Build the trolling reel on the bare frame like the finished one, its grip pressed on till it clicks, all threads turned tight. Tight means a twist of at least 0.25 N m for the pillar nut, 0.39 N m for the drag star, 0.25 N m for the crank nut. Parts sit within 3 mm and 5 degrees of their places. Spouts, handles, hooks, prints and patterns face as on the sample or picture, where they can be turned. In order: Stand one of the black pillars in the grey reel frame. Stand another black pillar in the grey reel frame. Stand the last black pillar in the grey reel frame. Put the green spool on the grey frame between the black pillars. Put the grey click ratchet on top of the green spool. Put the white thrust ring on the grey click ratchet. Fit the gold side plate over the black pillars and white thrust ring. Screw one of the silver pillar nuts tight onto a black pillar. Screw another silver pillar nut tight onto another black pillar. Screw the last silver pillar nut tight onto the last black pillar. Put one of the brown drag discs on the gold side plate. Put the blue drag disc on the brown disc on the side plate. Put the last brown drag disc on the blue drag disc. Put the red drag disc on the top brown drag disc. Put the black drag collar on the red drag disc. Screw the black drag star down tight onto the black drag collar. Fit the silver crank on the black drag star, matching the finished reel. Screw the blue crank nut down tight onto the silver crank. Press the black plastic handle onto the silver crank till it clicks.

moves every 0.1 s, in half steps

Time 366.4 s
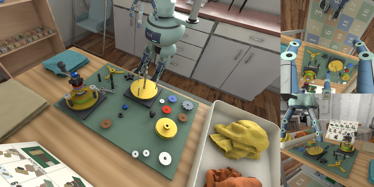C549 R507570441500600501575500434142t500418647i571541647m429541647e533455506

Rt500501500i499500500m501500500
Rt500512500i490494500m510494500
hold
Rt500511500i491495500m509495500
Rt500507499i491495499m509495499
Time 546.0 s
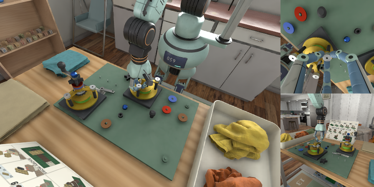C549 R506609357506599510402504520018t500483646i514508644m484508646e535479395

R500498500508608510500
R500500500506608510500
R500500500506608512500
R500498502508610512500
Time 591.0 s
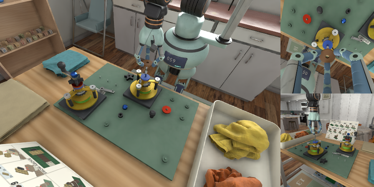C549 R513586371500600500413500550038t500473646i524514646m478513646e551460418

hold
hold
R500510498
R498522500
R498532500
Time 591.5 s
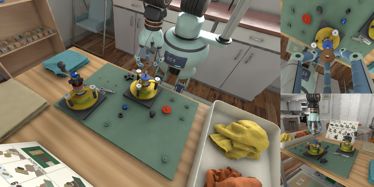C549 R513588371500600500413500550038t500473646i524514646m478513646e549461417

R498538500
R500534500
R500526500
R500522500
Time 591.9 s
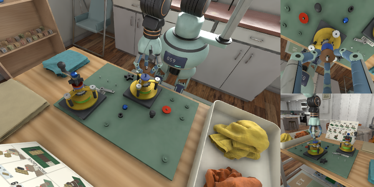C549 R513595371500600500413500550038t500473646i524514646m478513646e546464413

R500522500
R500530500
R500538500
R500532500
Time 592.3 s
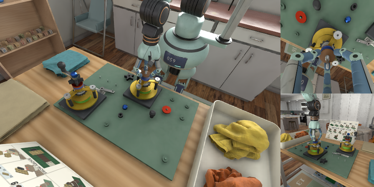C549 R513602371500600500413500550038t500473646i524514646m478513646e543467409

R500518500
R500508500498500500500
hold
hold
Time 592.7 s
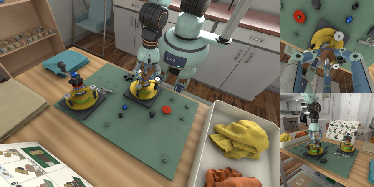C549 R513605371500600500413501550038t500473646i524514646m478513646e542468407

Rt500507498i491495497m509495496
Rt500502499i497498499m503498499
Rt500499500i501501500m499501500
Rt500497500i503502500m497502500
Rt500495500i504503500m496502500
Rt500493500i506503500m492504500
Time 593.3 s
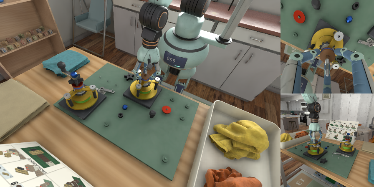C549 R513605371500600499413501550044t500470646i527515646m475514646e542468407

Rt500495500i504502500m494504500
Rm496503500
hold
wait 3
R500498500
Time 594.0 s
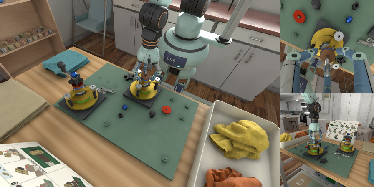C549 R513605371500600499413501550055t500465646i531517646m470518646e542468407

R500488500
R502474500
R505450497
R508432492500496500500
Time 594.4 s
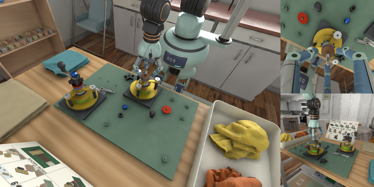C549 R514597370500600499413501550055t500465646i531517646m470518646e545465411

R521432480500490500500
R537446465502484500500t500498500i501501500m498501500
R553478448502478500500
R564504436500472500500
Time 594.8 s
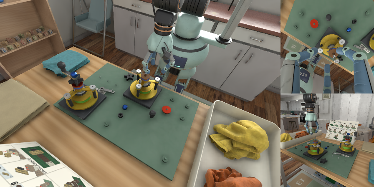C549 R523588361500600500407500537058t500463646i532518646m468519646e552461415

R568528433500472498500
R564542436500474498500
R558560443498476500500
R548572451498478500500
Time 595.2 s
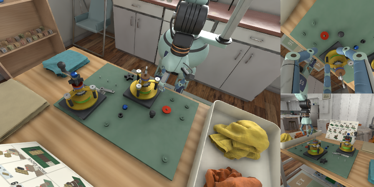C549 R536599348500600500402500518058t500463646i532518646m468519646e553467403

R535584465498484500500
R524590475498490500500
R513590487500494500500
R505580495
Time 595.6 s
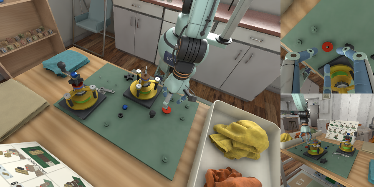C549 R541618344500600501401500511058t500463646i532518646m468519646e552479387

R502558500
R500536502498500500500
R500516500
hold
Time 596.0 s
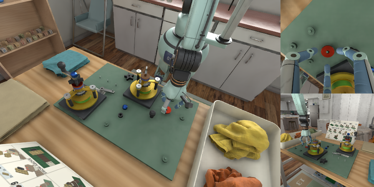C549 R541625344500600500401500511058t500463646i532518646m468519646e550484382

hold
hold
R500506502
R500514502
R500522500
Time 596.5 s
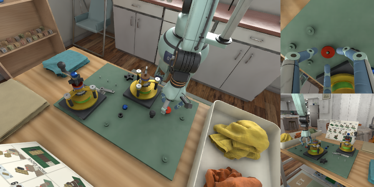C549 R541627344500600500401500511058t500463646i532518646m468519646e550485382

R500528500t500504500i496498500m504498500
R500526500
R500518500m504498500
Rt500504500i497498500m504498500
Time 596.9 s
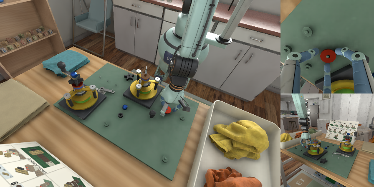C549 R541632344500600500401500511050t500467646i528516646m471517646e549489379

Ri497498500m504497500
Rt500504500i497498500
Rt500504500i497498500m503497500
Ri497498500m504498500
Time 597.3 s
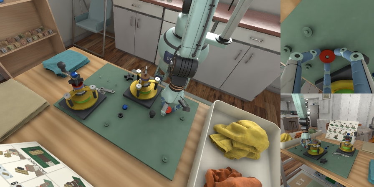C549 R541631344500600500401500511043t500471646i526515646m475514646e549489379

Rt500504500i497498500m504498500
Rt500501500i498499500m502499500
Rt500505498i493496497m507496497
Rt500509497i488493495m512493495
R500490500t500510496i486492494m513492494
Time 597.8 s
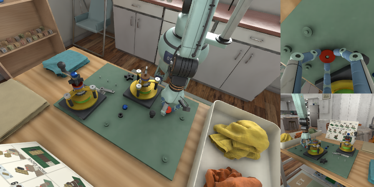C549 R541631344500600500401500511039t500473646i524514646m477513646e549489379

R500474500i487493495
R500450502i488493495
R497428503
R492414508
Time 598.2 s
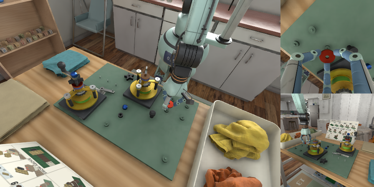C549 R541619344500600500401500511038t500473646i523514646m476513646e551482385

R484408515
R474408525
R465414535
R458424542
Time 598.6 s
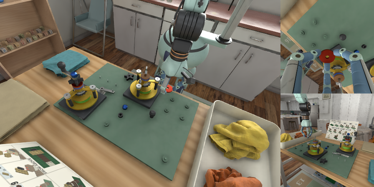C549 R534599350500600500401500510038t500473646i523514646m476513646e552469400

R450430548
R445438553
R442446559
R442454559
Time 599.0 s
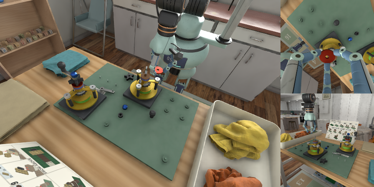C549 R522586362500600499401500511038t500473646i523514646m477513646e553461414

R445464553
R455482543
R471504530
R482518514
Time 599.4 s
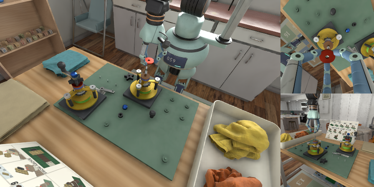C549 R514584371500600500401500511038t500473646i523514646m477513646e552459420

R493522505
R500514500
hold
Ri489492495m513494495
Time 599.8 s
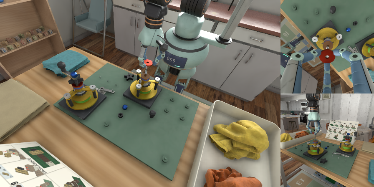C549 R513586371500600500401500511038t500473646i523514646m477513646e551460418

R500500500
hold
hold
R498510498
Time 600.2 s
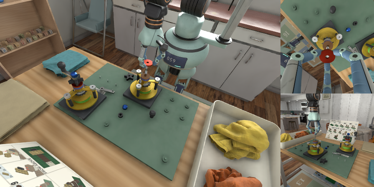C549 R513586371500600500401500511038t500473646i524513646m477513646e551460418

R497520497
R497530497
R498536498
R500534500
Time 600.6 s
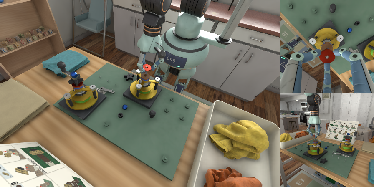C549 R513593370500600500401500511038t500473646i524513646m477513646e548463414

R500526500
R500520500
R502520500
R500526500
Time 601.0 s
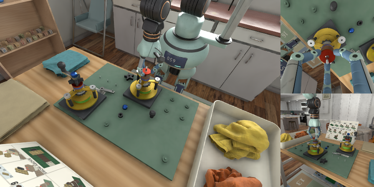C549 R513598370500600500401500511038t500473646i524513646m477513646e545465411

R500534500
R500530500
R500518500
R500508500
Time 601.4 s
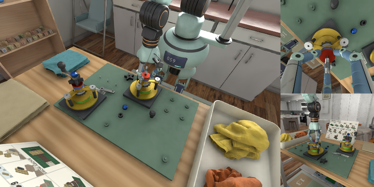C549 R513603370500600500401500511038t500473646i524513646m477513646e543467408

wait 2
Rt500504499i494497498m506496498
Rt500499500i499500500m501500500
Rt500498500i502501500m498501500
R500500500500500498500t500496500i504502500m496502500
Rt500494500i505503500m494504500
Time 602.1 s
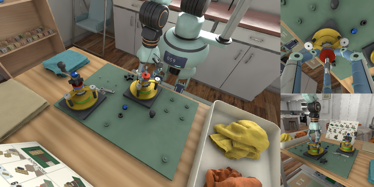C549 R513603370501600500401501511044t500470646i527515646m474515646e542467408

Rt500494500i505503500m494504500
hold
Rm498501500
hold
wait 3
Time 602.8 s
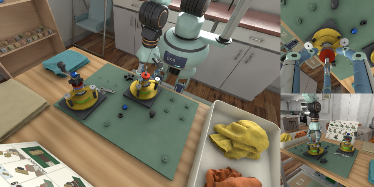C549 R513603370501600500401501511055t500464646i531517646m469518646e542468408

R500492500
R500480500
R497472497
R494470490500498500500
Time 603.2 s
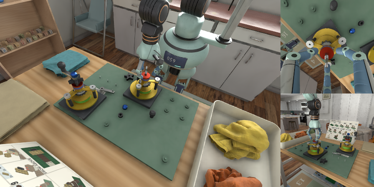C549 R512599370501600500401501510055t500464646i531517646m469518646e544466410

R481480473500494500500t500510500i492496500m504498500
R464494451500492500500
R450508431500490500500t500504500i496498500m504498500
R442518421500486500500t500503500i496498500m504498500
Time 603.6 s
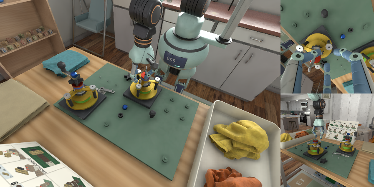C549 R504598358501600500400501503043t500472646i525514646m473516646e541469405

R439524416500486502500m504498500
R440532419500486502500m504498500
R445546424500486502500t500502500i496498499m504497499
R450564431498488502500t500510497i487493495m513492495
